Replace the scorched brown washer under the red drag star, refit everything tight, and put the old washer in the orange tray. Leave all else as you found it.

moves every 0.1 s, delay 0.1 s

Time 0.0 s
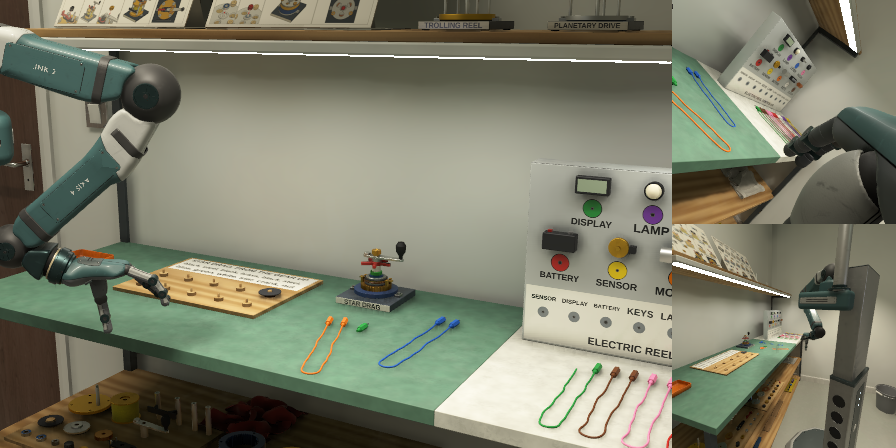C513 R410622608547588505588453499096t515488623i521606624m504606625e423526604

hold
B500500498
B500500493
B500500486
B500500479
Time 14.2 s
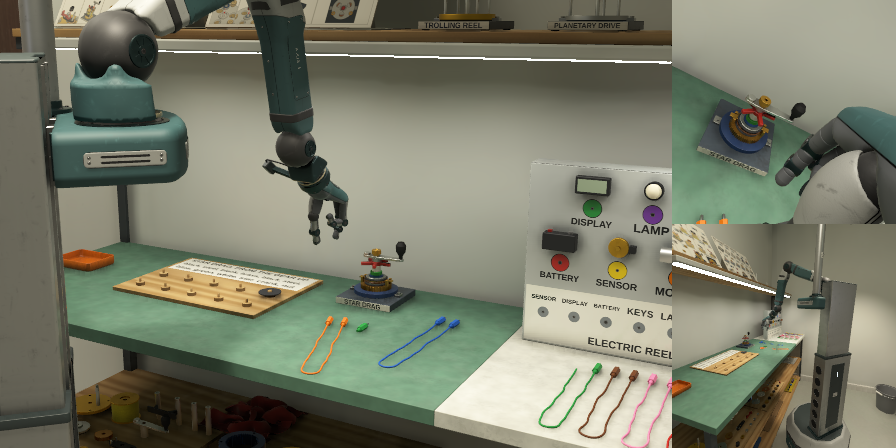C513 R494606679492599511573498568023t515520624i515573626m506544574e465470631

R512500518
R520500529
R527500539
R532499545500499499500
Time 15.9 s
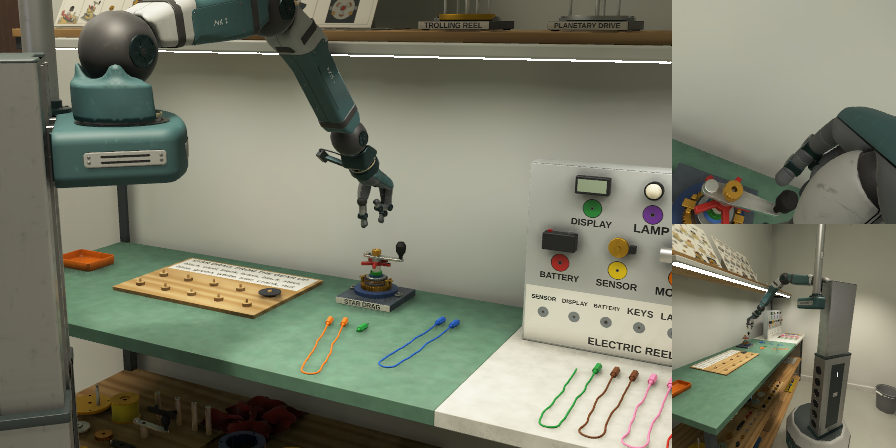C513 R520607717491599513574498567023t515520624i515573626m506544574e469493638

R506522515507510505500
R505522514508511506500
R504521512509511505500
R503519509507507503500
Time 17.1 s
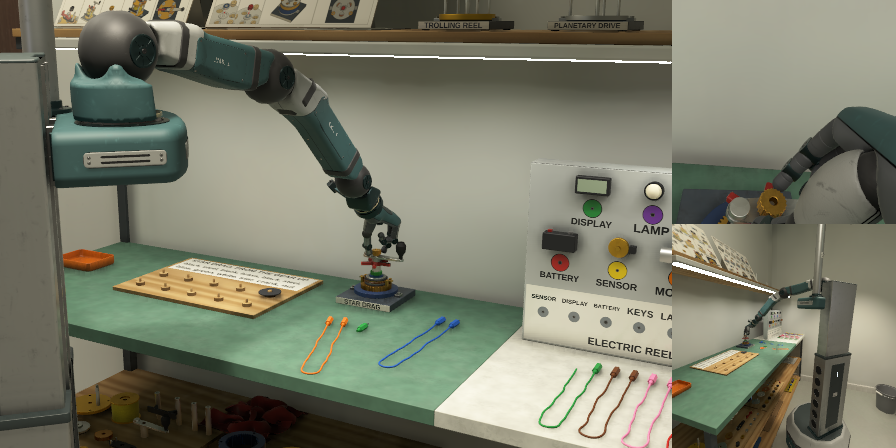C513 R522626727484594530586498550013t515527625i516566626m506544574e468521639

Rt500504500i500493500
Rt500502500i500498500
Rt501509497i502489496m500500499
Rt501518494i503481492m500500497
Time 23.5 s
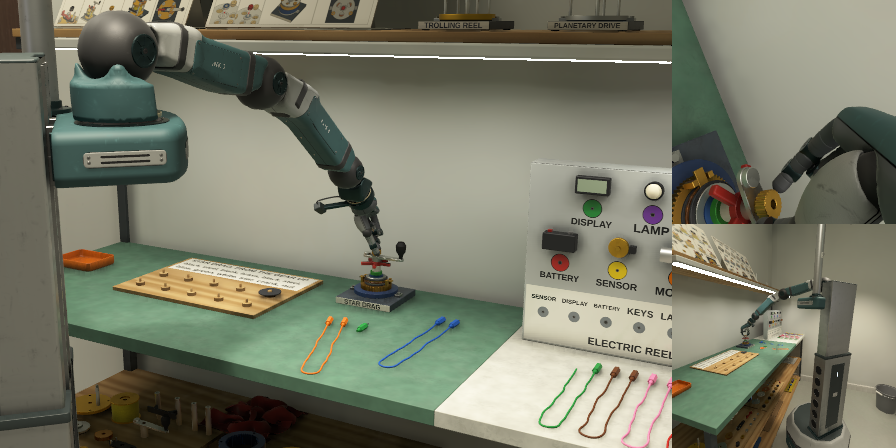C513 R522626728531595496519498598015t513526624i516567625m507544565e464524641

R498500499501501501500t501494501i500507501m500500506
R491497498502507507500t500494500i500506500m500500502
R483494495504514513500i500505500m500500502
R479495484505517515500m500500503
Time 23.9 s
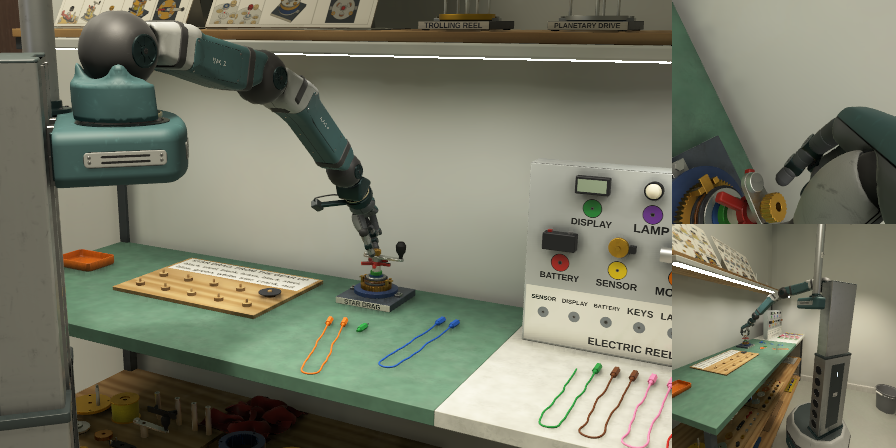C513 R519625727524597496527498596025t515519624i515575625m506544571e464522641

R482498473506519514500t501499500
R503501471506519512500
R522504475504518509500
R520505485502511505500
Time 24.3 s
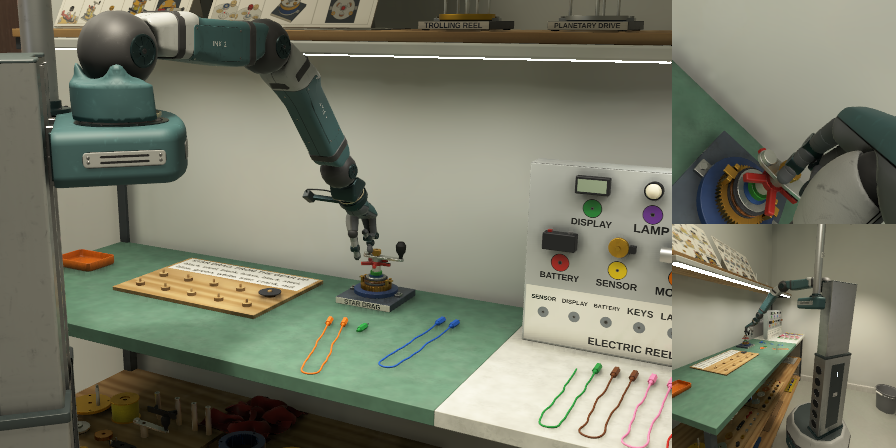C513 R516625717504600501553497584027t515517624i515576626m506544574e466508641

hold
R501499499500501500500
R500499499
hold
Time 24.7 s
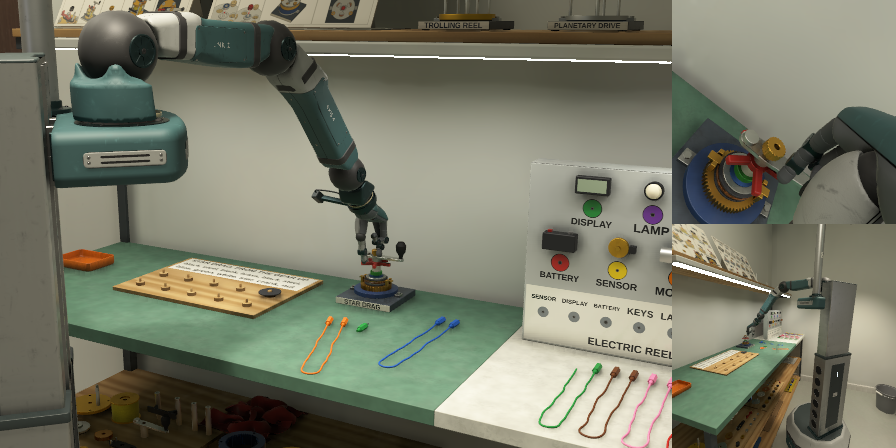C513 R519625715501600502559498581027t515517624i515576626m506544574e469509639

hold
hold
R505498510
R509496520500499500500
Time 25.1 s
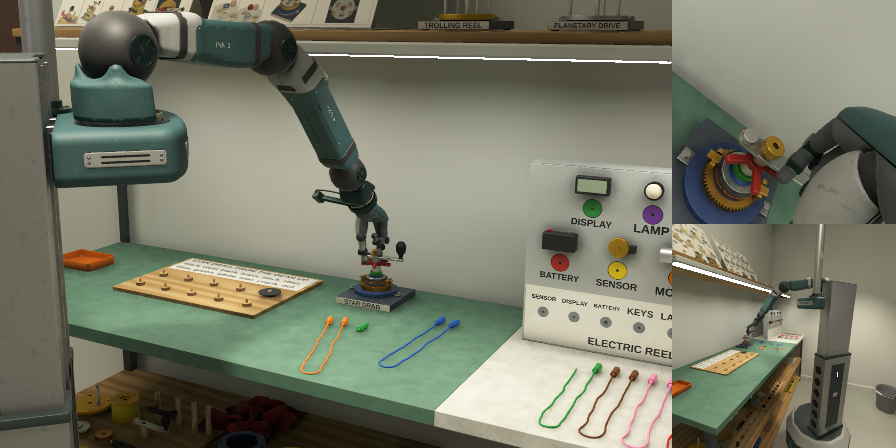C513 R519625715501600502559498581027t515517624i515576626m506544574e469509639

R503499521500498500500
R493502518500497500500
R483501512500497500500
R477499504500497500500i502498500
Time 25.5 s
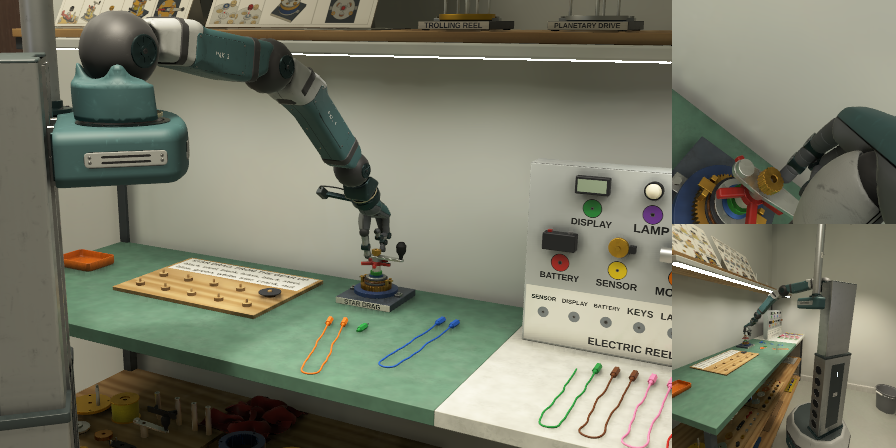C513 R520625723501600502557498582029t515517624i513580626m506544574e468517640

R477500490i502494499
R484501478i502491499
R505501476500502500500i501494499
R524502483500505500500i500499500
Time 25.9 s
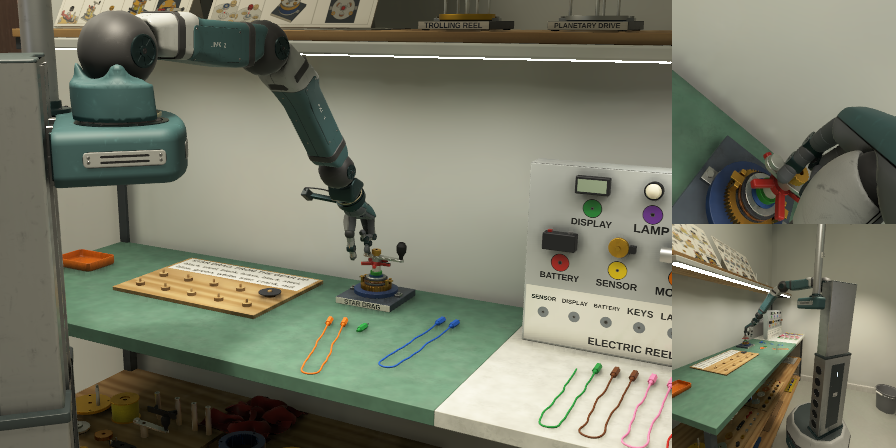C513 R513625718501600502555498583027t515517624i516575625m506544574e466509642

R524502501i499501500
R515500518500500500500
R503499521500498500500i500502500
R494499517500498500500i500502501
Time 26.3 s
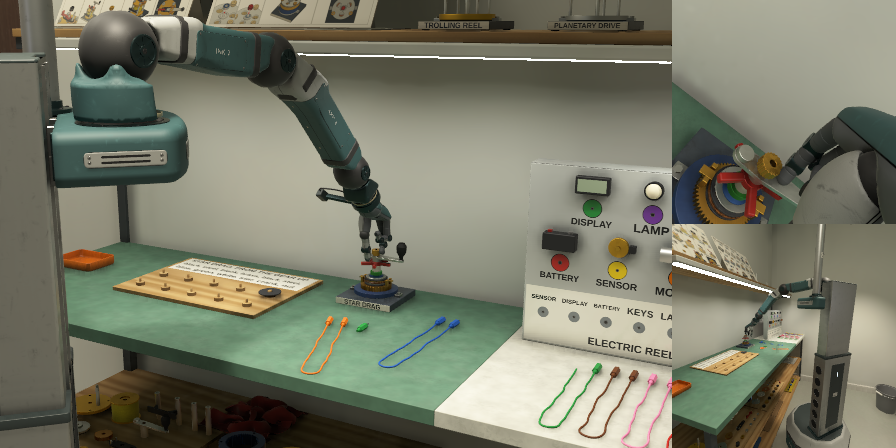C513 R521626720501600502558498581026t515517624i515574625m506544574e468514639

R485498510500497500500i501502501
R479497502500497500500
R477498490i502494500
R482501479i502491500
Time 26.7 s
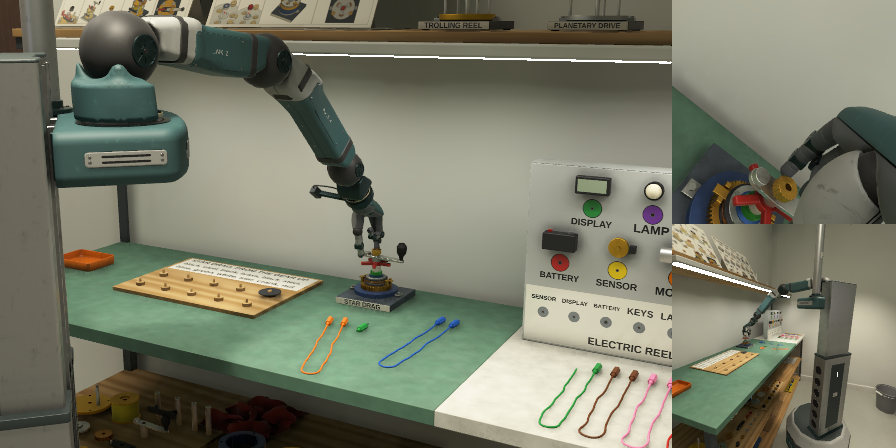C513 R516625723501600502556498583031t515518624i515584626m506544574e466514641

R503503476500502500500i501489499
R523502483500504500500i500497499
R524502501i499501500
R515500517
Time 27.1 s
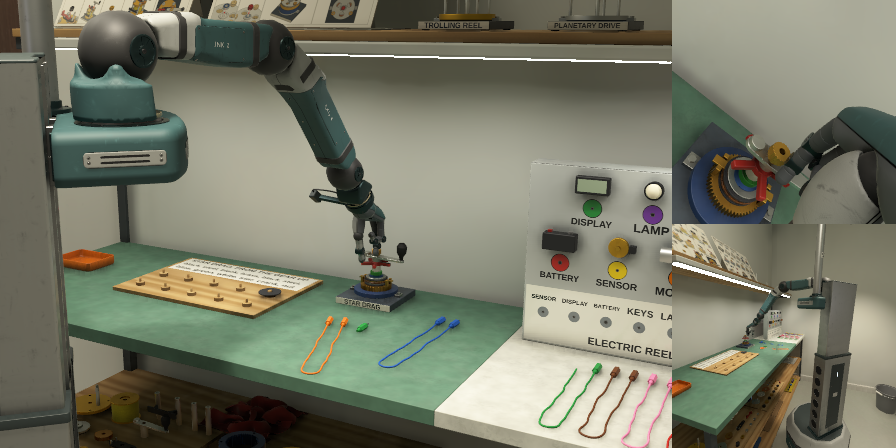C513 R519625716501600502558498581026t515517624i516574625m506544574e468509640

R503499520500499500500
R493498517500498500500
R485497510500497500500
R479496502500497500500
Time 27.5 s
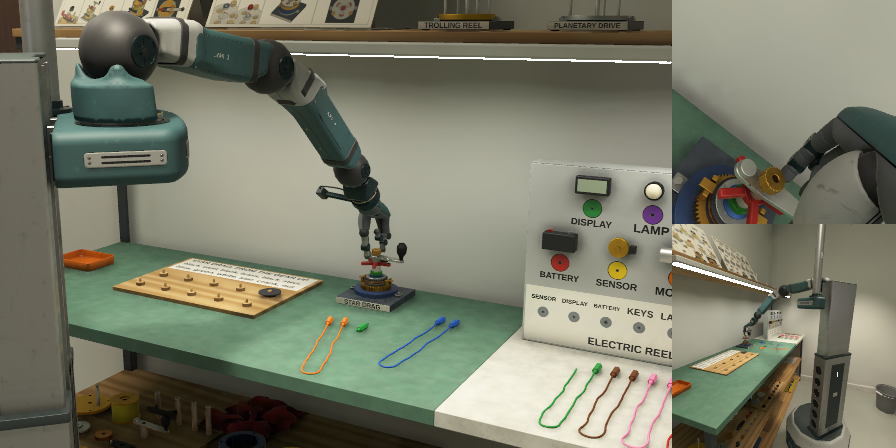C513 R520625723501600502557498582029t515518624i514580626m506544574e467517640

R477498490i503494499
R482502479i502490499
R503504476500502500500i501490499
R523502483500504500500i500497500
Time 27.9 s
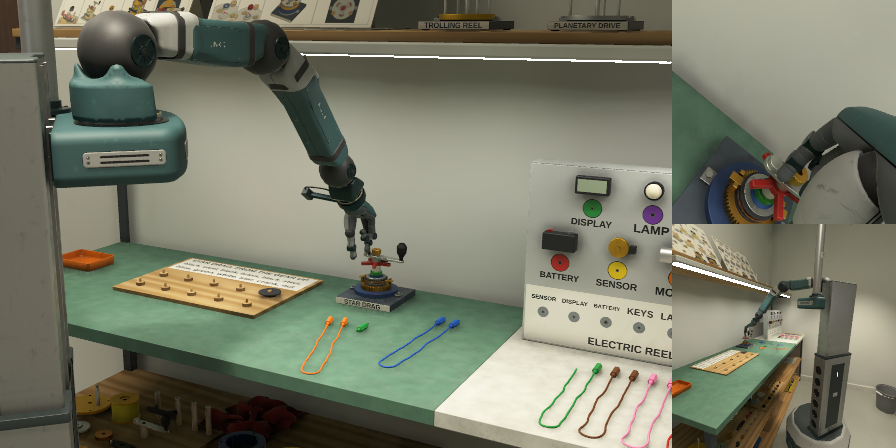C513 R513625718501600502556498583027t515517624i516576625m506544574e466509642

R524502501i499501500
R515500517
R502499520500499500500
R493498517500498500500
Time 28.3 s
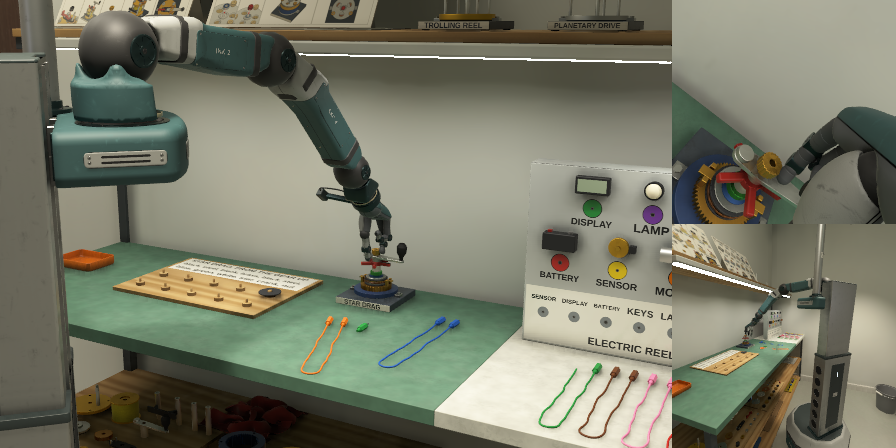C513 R521625720501600501558498581026t515518624i515574625m506544574e468514639

R485497510500497500500i501502501
R479496502500497499500i502498501
R477498490
R482502479i502490500
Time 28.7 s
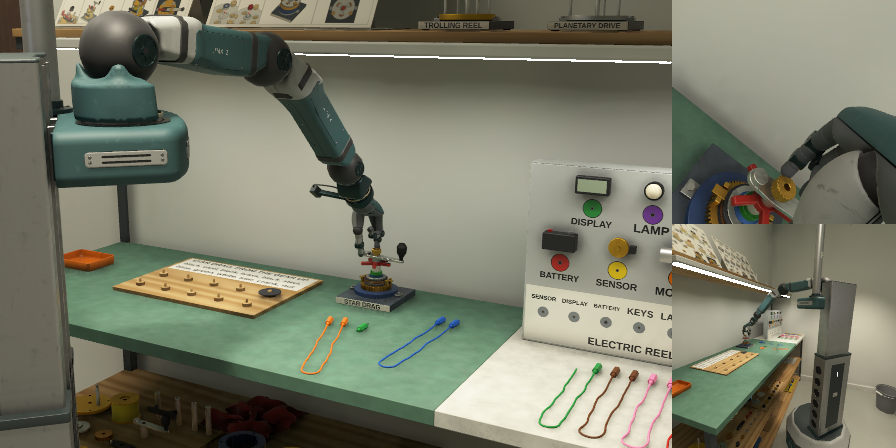C513 R516624723502600502555497583031t515518624i515584626m506544574e466514641

R502504476500502501500i501489499
R522503481500505501500i500495499
R519503489i499500500
R507501496500501500500i499502500
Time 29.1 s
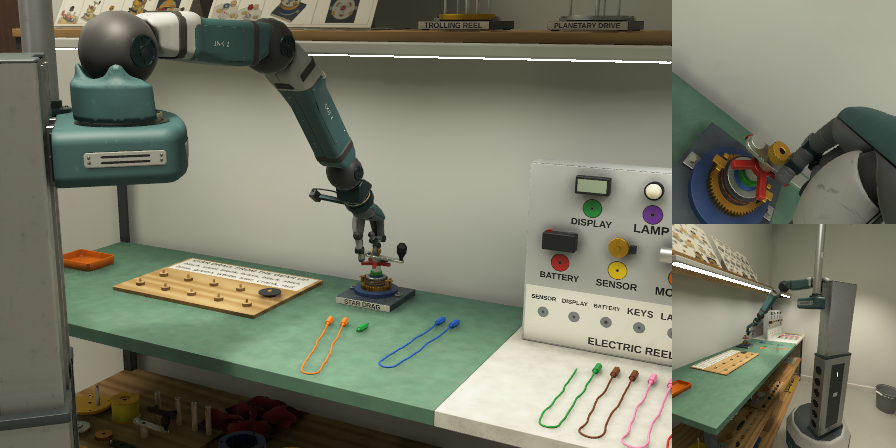C513 R518625715501600502559498581026t515517624i516574625m506544574e468508640

hold
Ri500501500
hold
hold
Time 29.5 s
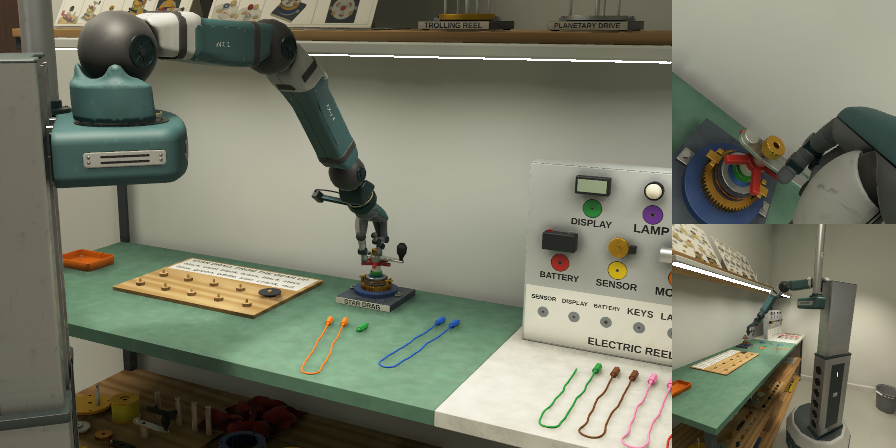C513 R519625714501600502559498581027t515518624i515576625m506544574e469508639

R505499512
R508499522500499500500
R502500522500498500500
R494499517500497500500
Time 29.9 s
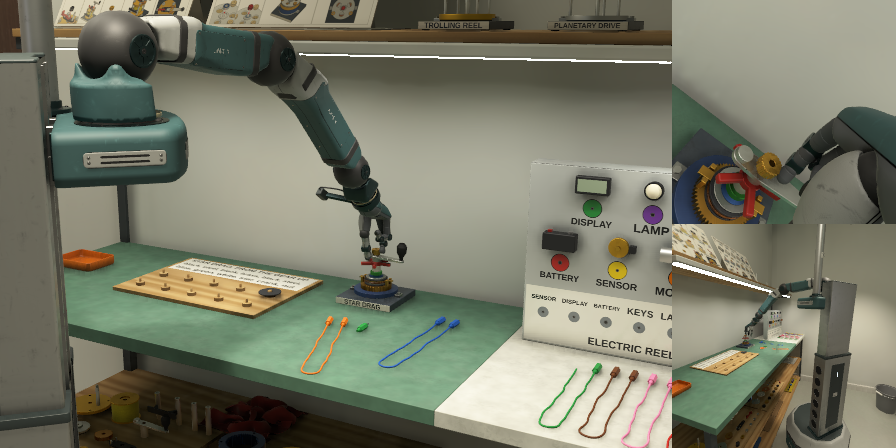C513 R521625720501600502558498581027t515518624i515575625m507544574e469514639

R485497510500497500500i501501500
R479496502500497500500
R477498490i502494500
R482502479i502491500
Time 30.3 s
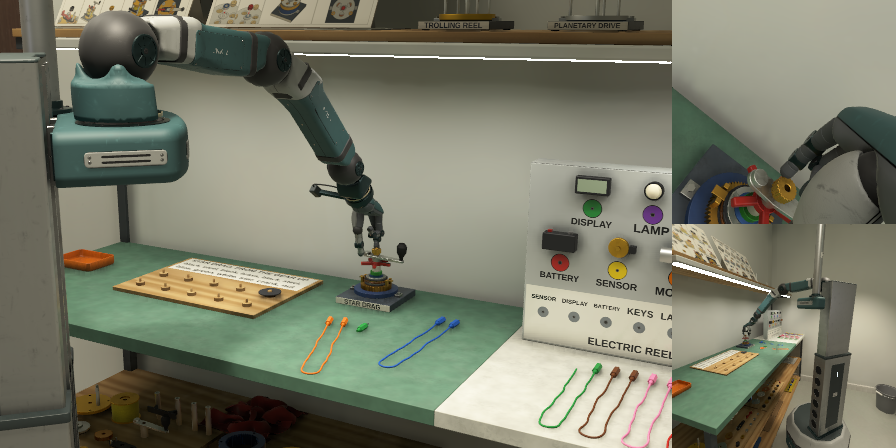C513 R516624723501600502555498583031t515518624i515583625m506544574e466514641

R503504476500503500500i501491500
R524502483500505500500i500498500
R524502501i499501500
R514501517
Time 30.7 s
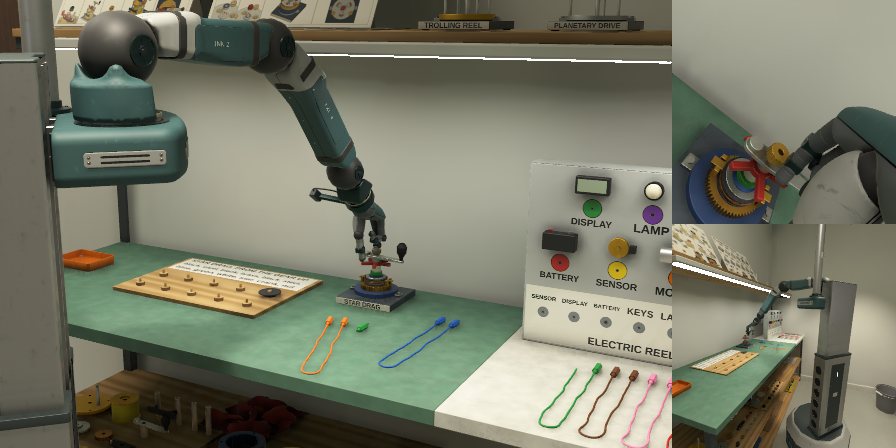C513 R519625716501600502559498581027t515517624i516575625m506544574e468508640

R502499521500499500500
R493498517500498500500i500501500
R485497510500497500500
R479496502500497499500
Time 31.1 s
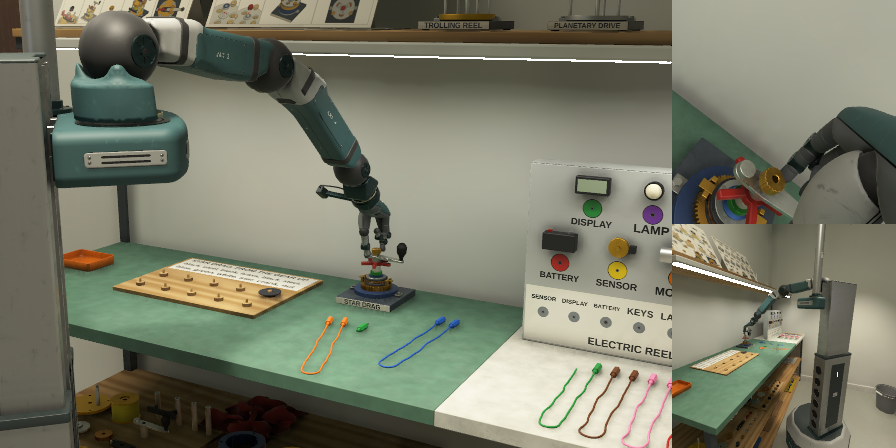C513 R520625723501600502557498582029t515518624i514580626m506544574e467517640

R478498490i502494500
R482501479i502491499
R502504476499502501500i501490499
R524503483500505500500i500496500
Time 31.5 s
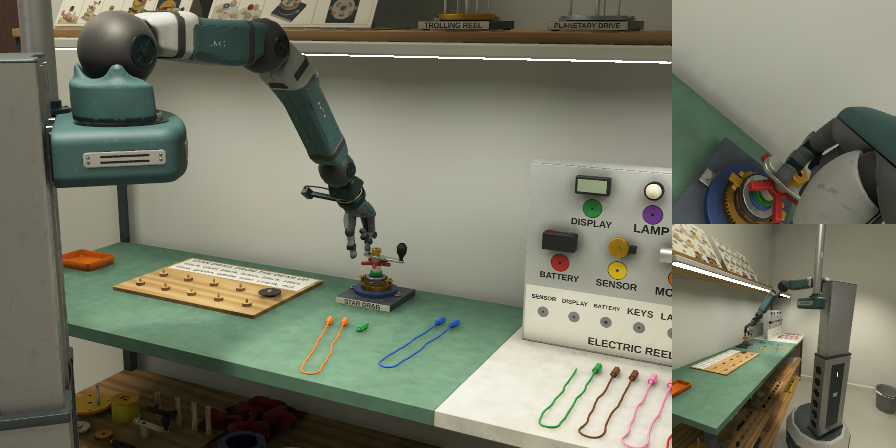C513 R513624718502600502555497583027t515517624i516576625m507544574e466508642

R524502500i499501500
R514500517500500500500
R503499521499498500500
R494498517500498500500
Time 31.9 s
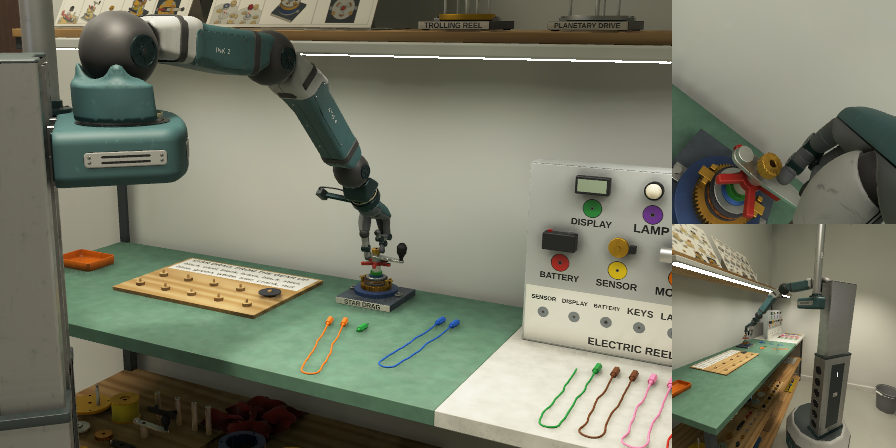C513 R521625720501600502558498581026t515518624i515574625m507544574e468513640

R486497510500497500500i501501501
R479497502500497500500
R477498490
R482501479i502491500
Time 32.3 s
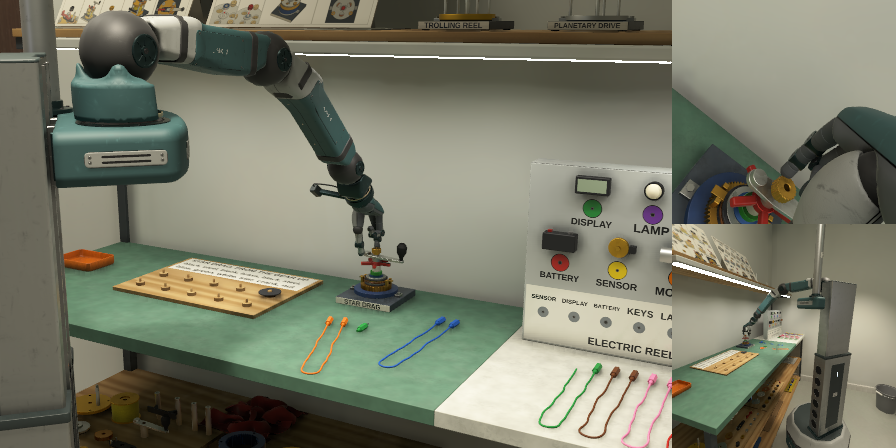C513 R516624723501600502555498583031t515518624i514584626m506544574e466514641

R503504476500502500500i502490499
R523503483500505500500i500495499
R523502500i499500500
R514500517499500500500i499502500
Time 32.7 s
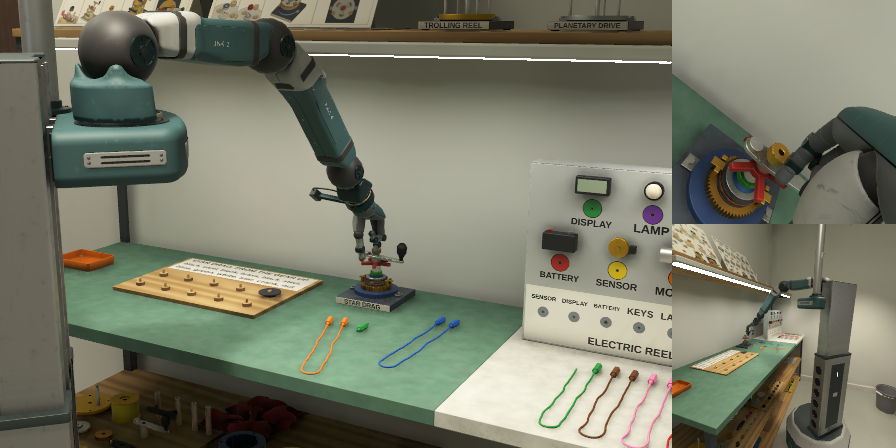C513 R519625716501600502559498581026t515517624i516574625m506544574e468508640

R503499521500498500500
R494498517500498500500
R485497510500497500500i501501500
R479497502
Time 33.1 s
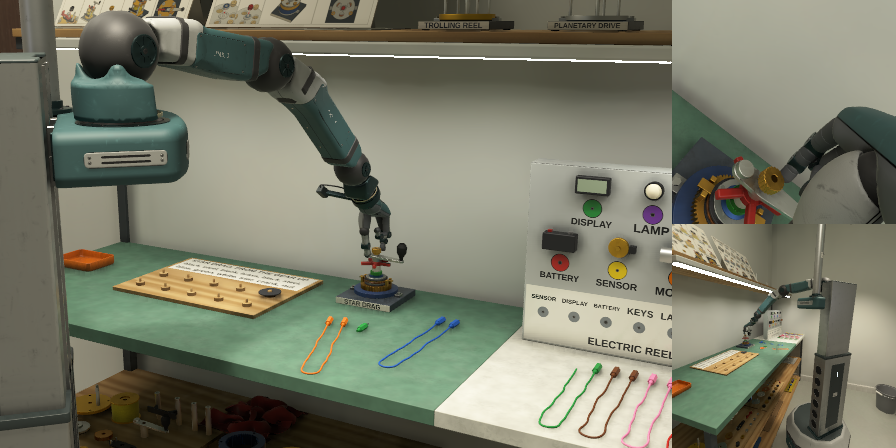C513 R520624723501600501557498582029t515518624i514579625m506544574e468516640

R477498490500498500500i502494500
R482501479500499500500i502491500
R503504476500502500500i501490500
R523503483500505500500i500496500
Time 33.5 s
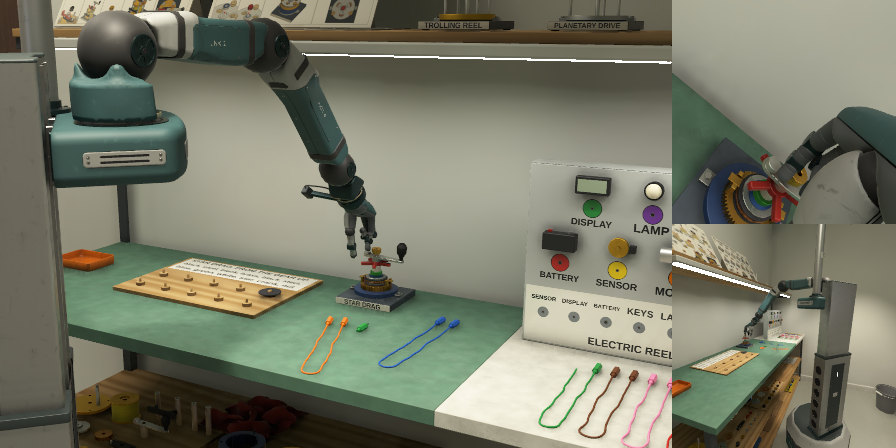C513 R513624718501600502555498583027t515517624i516577625m506544574e466508642

R523502501i499500500
R514500517i499502500
R503499521500498500500
R494498517500497500500
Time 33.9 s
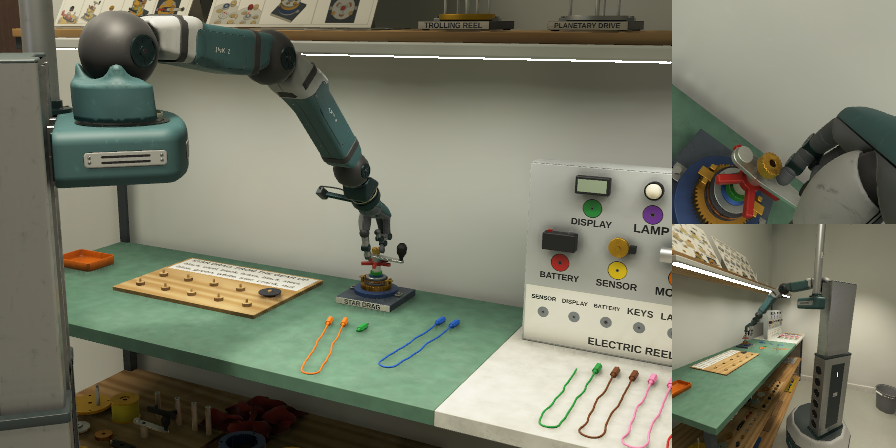C513 R521625720501600502558498581026t515518624i515574625m507544574e468513640

R486497510500497500500
R480497501500497500500i502498500
R478499489
R483501479i501493500
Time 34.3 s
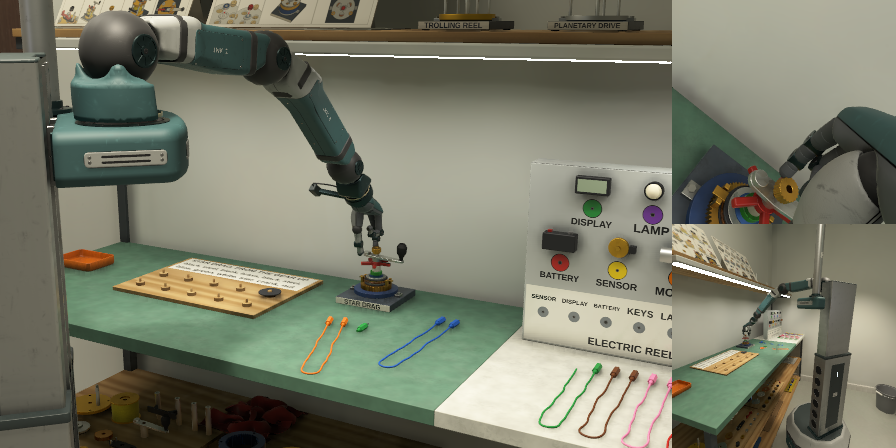C513 R515623723501600502555498583030t515518624i516581626m507544574e466513641

R504502477500503500500i500495500
R523502482500505500500i500499500
R519502490i499501500
R507501496
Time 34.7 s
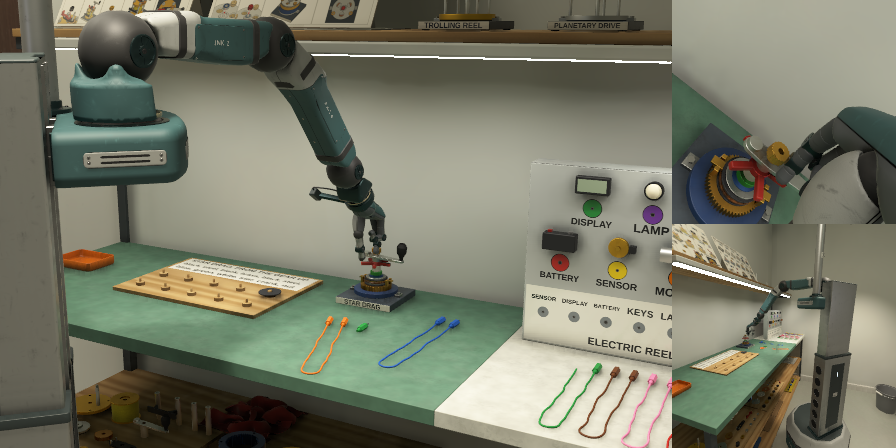C513 R519624715501600502559498581027t515518624i516575625m507544574e468507640

hold
hold
R508500509
R514500519t500504500i500496500
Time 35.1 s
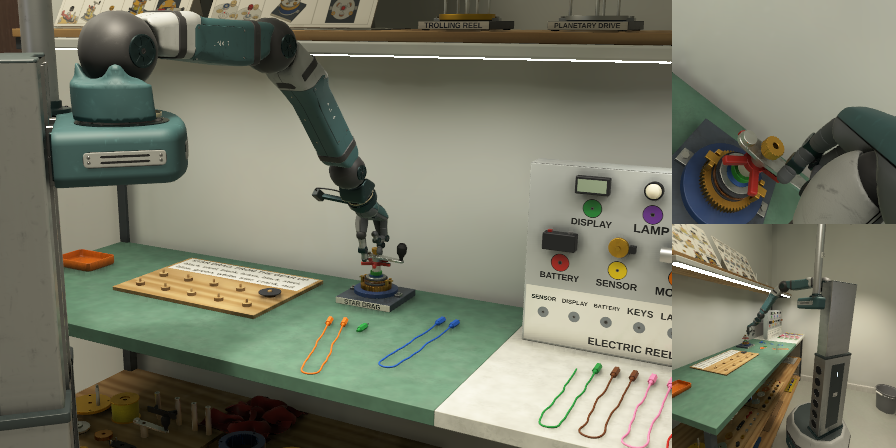C513 R520624715501600502559498581027t515518624i515576625m507544574e469508639

R511500523
R504500523500499500500
R498501519500498500500t500503500i501496500
R495502514t500499500i500499500
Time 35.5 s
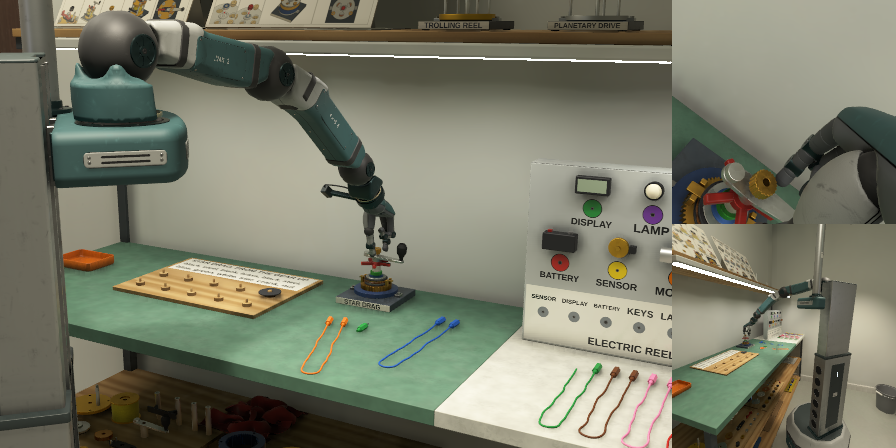C513 R523625724501600501558499582022t516521624i515573625m507544574e468520639

R496501508501499499500t499500500
hold
Ri500501500
R500500500500500500500t500504500i500495500
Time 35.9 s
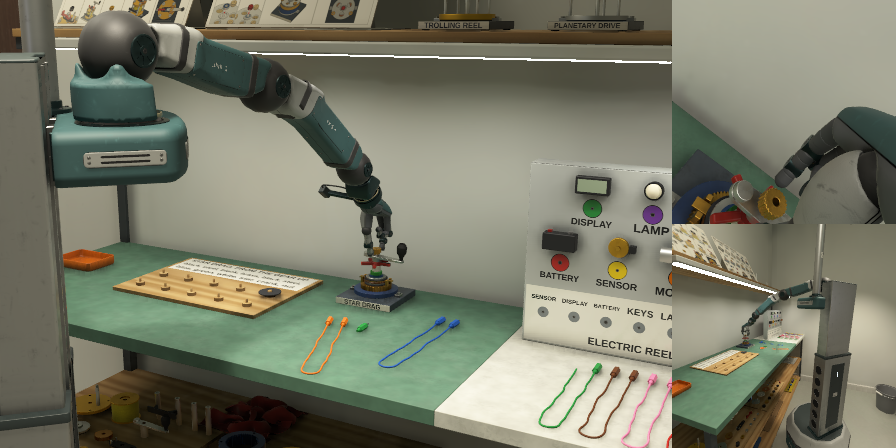C513 R522625727501600502557498582021t515521624i515572625m507544574e466525639

hold
Rt501504500i500495500
Rt500504500i500495500
Rt500504500i500495500
